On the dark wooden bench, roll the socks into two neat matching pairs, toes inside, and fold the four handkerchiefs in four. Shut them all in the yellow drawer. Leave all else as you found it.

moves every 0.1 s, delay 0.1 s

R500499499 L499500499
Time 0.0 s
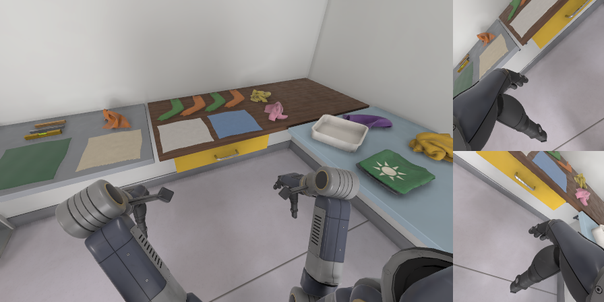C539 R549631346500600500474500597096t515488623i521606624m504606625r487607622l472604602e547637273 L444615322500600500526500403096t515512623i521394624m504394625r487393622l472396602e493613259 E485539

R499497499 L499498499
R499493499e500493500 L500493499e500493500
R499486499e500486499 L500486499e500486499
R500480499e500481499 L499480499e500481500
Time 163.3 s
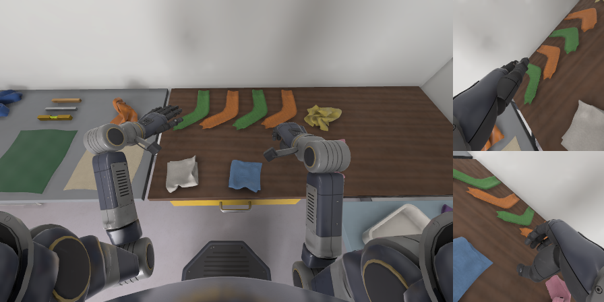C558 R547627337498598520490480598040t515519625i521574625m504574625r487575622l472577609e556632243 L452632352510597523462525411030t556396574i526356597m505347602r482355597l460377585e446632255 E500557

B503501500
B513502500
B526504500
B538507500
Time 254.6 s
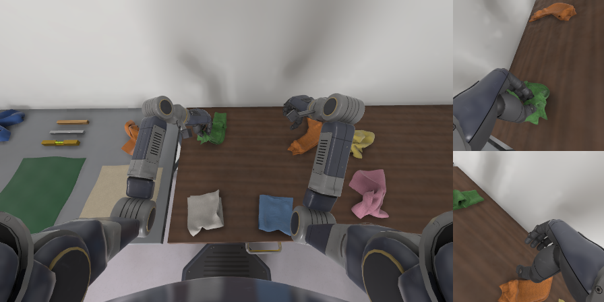C558 R558628362497599515481485597045t515517625i521577625m504577625r488577622l472579610e554628270 L480646364506600504419507441002t514463624i520445626m505446626r487452622l472451609e440624280 E500557

L510483508499495500500
L510485509500495501500
L510486509500496501500
L510487508500497500500
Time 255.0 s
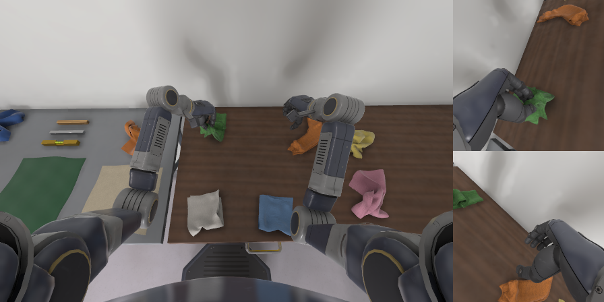C558 R558628362497599515481485597045t515517625i521577625m504577625r488577622l472579610e554628270 L484639368504600504424506436002t514463624i520445626m505446626r487452622l472451609e442621285 E500557

L509488507500497500500
L507489507500497500500
L507490506500498500500
L506491505500498500500
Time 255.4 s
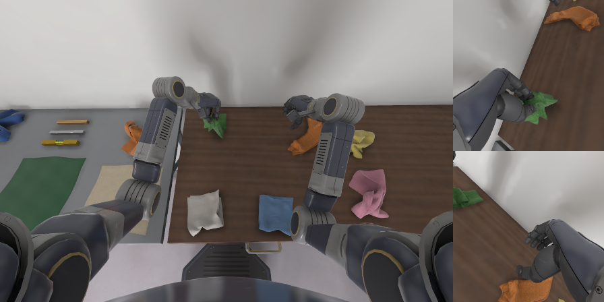C558 R558628362497599515481485597045t515517625i521577625m504577625r488577622l472579610e554628270 L488634371504600503426505433002t514463624i520445626m505446626r487452622l472451609e443618289 E500557

L505493504
L503496502500499500500
L501498500
hold
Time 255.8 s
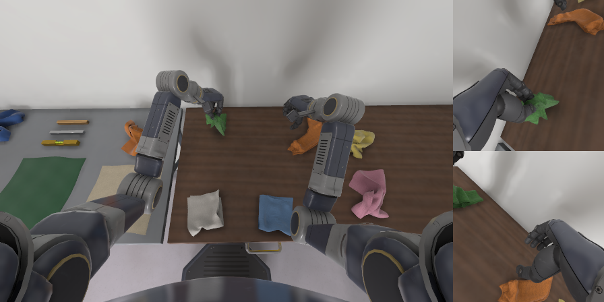C558 R558628362497599515481485597045t515517625i521577625m504577625r488577622l472579610e554628270 L490632373504600503428505431002t514463624i520445626m505446626r487452622l472451609e444617291 E500557

hold
hold
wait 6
L500495499501499500500
L500490499501498499500
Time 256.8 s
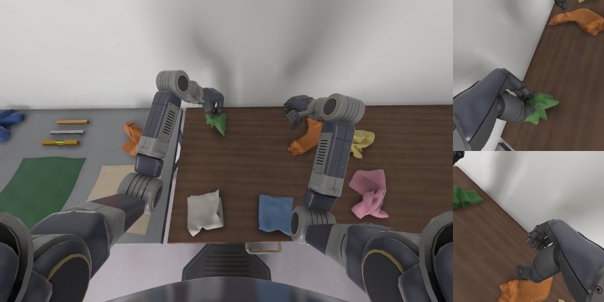C558 R558628362497599515481485597045t515517625i521577625m504577625r488577622l472579610e554628270 L490631373504600504428506431002t514463624i520445626m505446626r487452622l472451609e444617291 E500557

L500488498502497499500
L499488498502496499500
L499486497502496498500
L499484497503496498500
